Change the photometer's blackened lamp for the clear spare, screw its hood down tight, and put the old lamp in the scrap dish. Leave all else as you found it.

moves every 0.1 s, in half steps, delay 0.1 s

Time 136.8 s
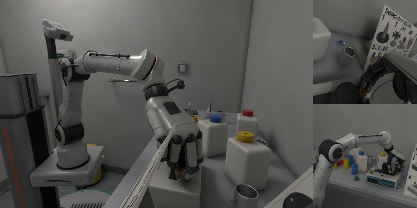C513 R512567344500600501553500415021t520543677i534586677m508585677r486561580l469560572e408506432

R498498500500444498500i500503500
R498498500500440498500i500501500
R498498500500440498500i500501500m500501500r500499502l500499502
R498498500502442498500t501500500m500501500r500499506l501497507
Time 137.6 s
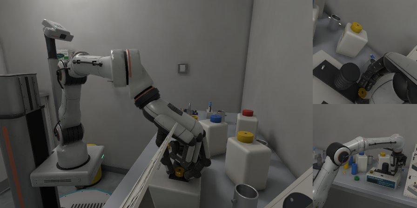C513 R512567344500600499598500482027t521542677i534590678m508590678r486558586l469557578e409510421

R498498500504466499500r500500503
Rr500499502l501500502
hold
hold
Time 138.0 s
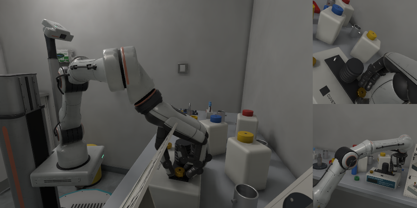C513 R512567343501600500599499510026t521542677i534590678m508591678r486557593l470556584e413515413

Rt500504500i500495500m501496500r500500501
Rt500505500i500494500m501495500
Ri500494500m500494500
Rt500503499i500498499m500499499
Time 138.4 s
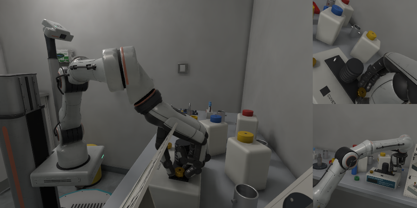C513 R512567343501600500599499510020t521544677i534586679m509586678r486557594l470556585e413516413

Rt502520494i498490496m499493496r500501497l500500497
Rt504534487i497483493m499486493r500500496l500500496
R498498502500508500500t504540483i497480492m499484492r500500496l501500496
R498498502500536500500t505541482i496479492m499484492r500500496l501501496
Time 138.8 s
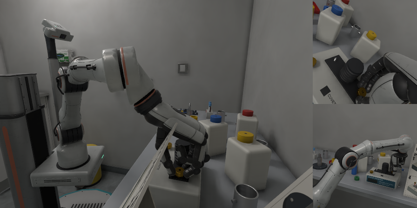C513 R512567343500600500600500509016t522547676i534585678m509583676r486557591l470556582e413516413

R500496502498560500500r500500496
R500496502498564500500t506539483r500500496l501501497
R500496502498564500500t506537484i497481492m500486493r500501496l500501497
R500496502496560501500t505535486i497482493m500487494r500501496l500501497
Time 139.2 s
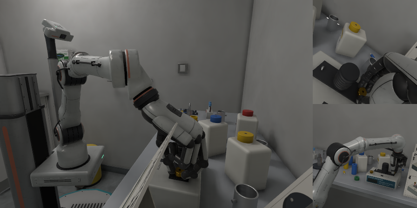C513 R512567344500600502592501462015t520547676i534585678m508583676r486557586l470557577e408508425

R500498502496558501500t505533487i497483494m500488495r499501496l500501497
R500496502496558501500t505531488i497485494m499488495r499501496l500501497
R500496500496558501500t505530489i497485495m499489495l500501497
R500496500496556501500t505529490i497485495r500502498
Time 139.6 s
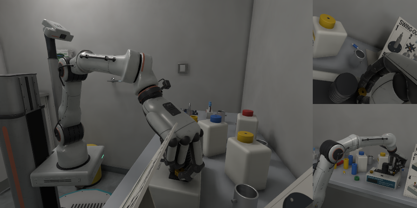C513 R512567344501600501566500425015t520547676i534584677m508584676r486558581l469559573e406506431

R500496500498538500500t505528490i497486495
R502496498498516502500m500490496r500502499
hold
Rt506530489r499502499
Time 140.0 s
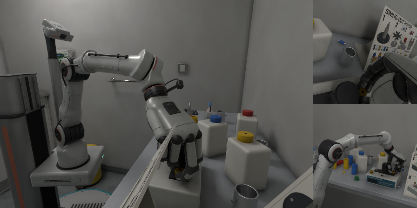C513 R512567344501600501552500415016t520547676i534584678m508584676r486560580l469559572e408506432

Rt505526491i498488496m500491496r499501499
R500496500498502500500t502511497i499495498m500496498r500500499
R500496500498504500500t500499500i500501500m499500500r501499500
R500498500500500500500t500499500m500501500
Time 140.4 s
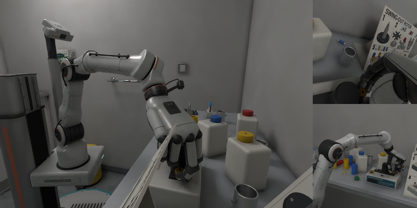C513 R512567344500600500551500414018t520545676i534585678m509584677r486560579l469559572e408506432

R498498500500494500500t500499500i500502500m500502500
R498498500500476500500t500499500i500502500m500503500
R498498500500456500500t500498500i500503500m500503500
R498498498500444498500
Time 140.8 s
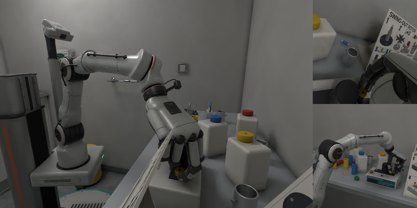C513 R512567344500600500562500421022t520543676i534587678m508587677r487560580l469559572e407506432

R498498500502442498500
R498498500502442498500t501500500i500501500m500501500r500498503l500498505
R498498500502442498500i500502500m500502501r499498509l500498504
R498496500502440498500t502500500r499498507l501498508
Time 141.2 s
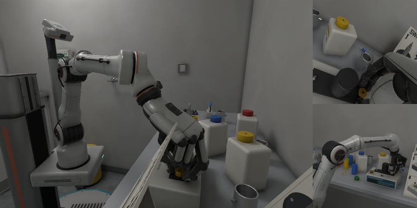C513 R512567344499600499592500461026t520542676i534589678m508589677r487558583l469557576e407508426

R498498500502436498500l501499505
R498498500502432498500r500500503l500500504
R498498500504444497500m500501500r500500503l500500502
R498498500504472499500r500500503l500500502
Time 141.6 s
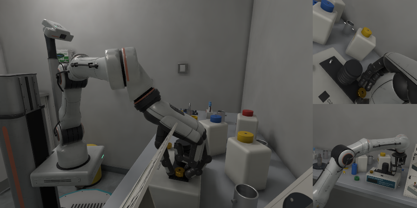C513 R512567343501600499600499507027t521542676i534590678m508590678r486558589l469557581e412514415

Rr500500503l501500502
Rr500500503l501500502
Rr500500503
R498498502500500500500t500504500i500496500m500496500l501499502
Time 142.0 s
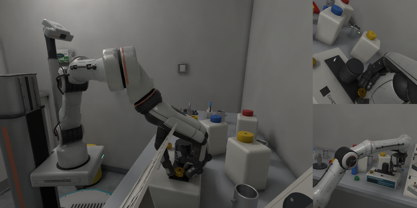C513 R512567343500600500600500510027t521542676i534590678m508591678r486557593l470556584e413515414

Rl500499501
R498498502t500504500i500496500m500496500
Rt500499500i499496500m500496500
Rt501513496i499495498m500495498r500500498l501500499
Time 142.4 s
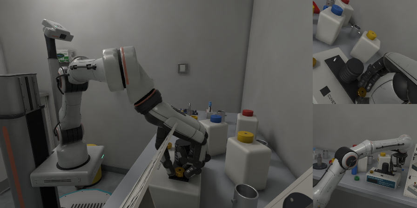C513 R512567343500600500600500510020t521544677i534586678m508586678r486557594l469555585e413515414

Rt502525492i498490497m500491496r500500496l501501496
R498498502500512500500t503528491i498489496m500491495r500500496
R498498502500540500500t503530489i498487495m500489494r500500496l501501496
R500498502500562500500t504533487i497485494m499487494r500500496l501501496
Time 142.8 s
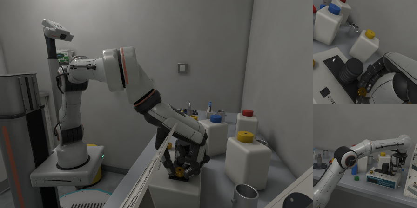C513 R512568343500600501600500496016t521547676i534585677m509584676r486557589l470556581e411513417

R500496502498568500500t505537485i497483494m499485493r500500496
R500496502496564501500t506541482i496482493m499483492r500501496l500501497
R500496502496560499500i496481493r500501496l500501497
R500496502496558499500r500501496l500501497
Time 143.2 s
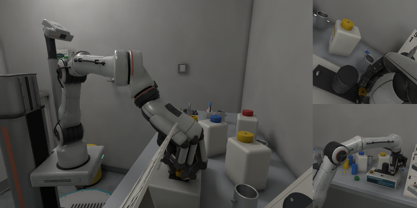C513 R512568344501600501586500450015t521548676i533585677m509584676r486558584l470558576e406507427

R500496500496558501500t506539483r499501496l500501497
R502496500498558502500t506538484i497482493m499484492l500501497
R502496500498556502500t505536485m499485493r499502498
R502496500496534501500t505535486i497483494
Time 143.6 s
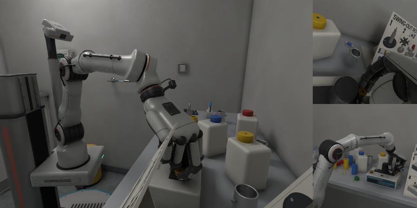C513 R512567344501600502561501420015t521548676i533585677m509584676r486559581l469559573e407506431

Ri497484494r500502499
Rt506534486m499486493r500502499
Ri498485495m499486494
Rt505526491i498489496m499490495
R500496498498504500500t502509498i499496499m500496499r500499500
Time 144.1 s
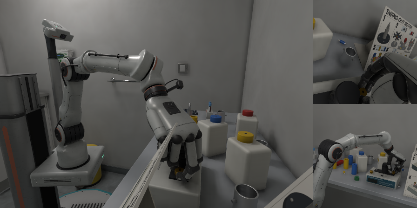C513 R512567344501600500553500415015t520548676i534585677m509584676r486561580l469559572e408506432

R500496498500506500500t500499500i499501500m501500500
R500498498500500500500t500499500i500502500m501501500
R500498500500492500500t500499500i500502500m500502500
R498498500500472500500t500500499i500503500m500503500
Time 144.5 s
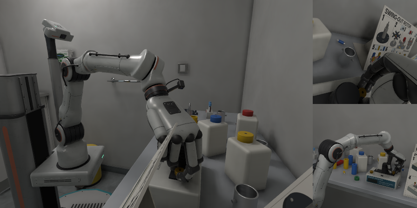C513 R512567343501600500552500415020t519544676i533586677m509585677r486560580l469559572e408506432

R498498500500452500500t500499499m500503500
R498498500500442498500i500501500
R498498500500442498500i500499500m500500499
R498496498500442498500m500499500
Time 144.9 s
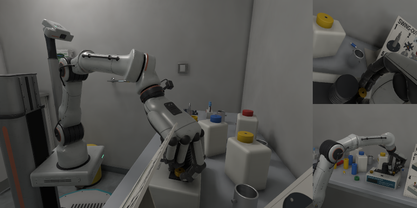C513 R512567344500600500576500435024t520543676i533589677m509589677r486560580l469559572e406506430

R498496500502442498500t501499500i500501500m500500501r500499502l501498503
R498498500504440497500t501499501m500501501r500500505l500498505
R498500500502434498500r500500505
R498498500502432498500m500502501r500499505l500499505
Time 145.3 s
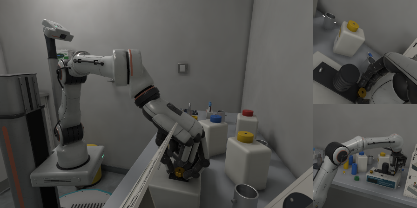C513 R512567343500600499598500480025t520542676i533589677m509589677r486560583l469557576e410511420

R498498500504450499500i500501500r500500505l501499506
R498498500504478499500t501500500m500501500r500500503l501499506
Ri500501501r500500503l501499504
Rr500500503
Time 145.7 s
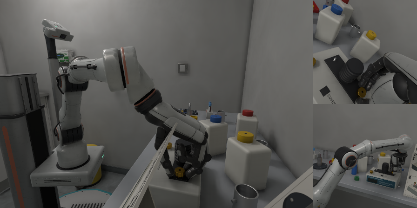C513 R512567343501600500599499510027t521542676i533590677m509590678r486559589l469556583e413515414

Ri500501500r500498505l501500502
Rt500504500i500495500m500496500
Rl500500501
Rt500504500m500496500
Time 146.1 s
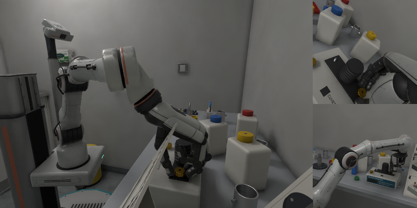C513 R512567343501600500600499510023t521544676i534588678m509588678r486557594l470556585e413515414

Rt500501500i500499500m499500500
Rt502516495i499492497m499494497r500500497l501500498
Rt503530489i498486494m499487494r500500496l501501496
Rt504539484i497481492m499483492r500500496
Rt504539484i496481493r500500496l501501496
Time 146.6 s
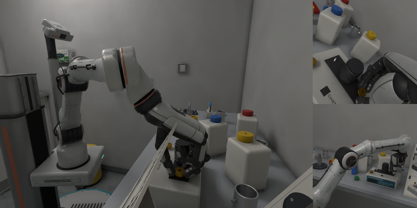C513 R512567343500600500600499510016t522547676i534585677m508584676r486557591l470556582e413515413

R500496502500518500500t504540482i496480492m499484492r500500496l501501496
R500498502500546500500r500500496
R500498502498564500500r500501496l500501497
R500496502498566500500r499501496l500501497
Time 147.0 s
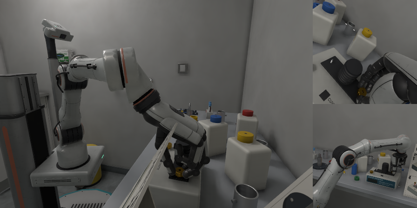C513 R512568343500600501599500487014t520548675i534585677m508584676r486557586l470557578e409510421

R500496502496562501500t507538484i496481493m500484493r499501496l500501497
R502496500496560501500
R502496500496560501500t509535485i496482493m500485493r500501497l500501497
R502496500496560501500t510534486i496483494m500486494r500502498
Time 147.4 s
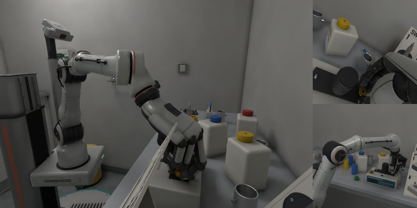C513 R512568344500600502585501448014t517549675i534584677m507583676r486558582l469558575e406507428

R500496498496558501500t511533487i497484494l500501498
R500496498496552501500t511532487m501487494r499502499
R500496498496530501500t511531488i497485494r499502499
R502496498498510502500t512530489i496486495m500488494
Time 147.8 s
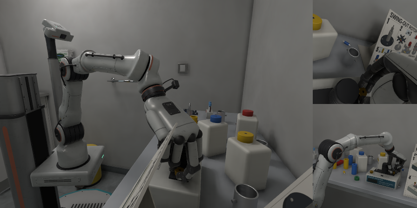C513 R512567344501600501554500416014t516549675i535583677m508584676r486560580l469560572e407506432

Rt513529489i496487495
hold
R499496496498502500500t509520494i498492497m500492497
R498496498498504500500t502505499i500498499m500498499
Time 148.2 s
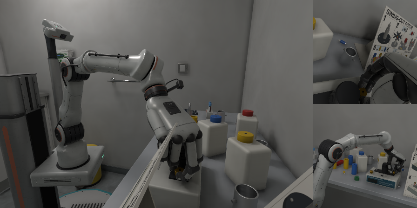C513 R512567344500600501553500415014t515548675i534583677m508584676r485561579l469560572e408506432

R498496498500506500500t500499500i500501500m500501500
R498498498500502500500t500499500i500502500m500501500
R498498498500490500500t501499500i500502500m500502500
R498498500500466500500t501499500i500502500m500503500
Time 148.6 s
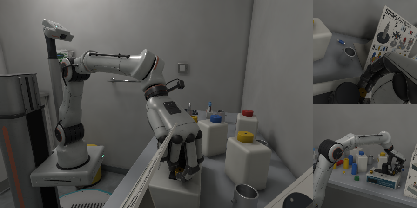C513 R512567344500600500553500415019t515545675i535585677m508585676r485561579l469560572e408506432

R498498500500448500500t501498500i500502500
R498498500500442498500t500498499m500501500
R498498500500442498500
R498496500502450498500t502499500i499501500m501501500r500499502l500499502
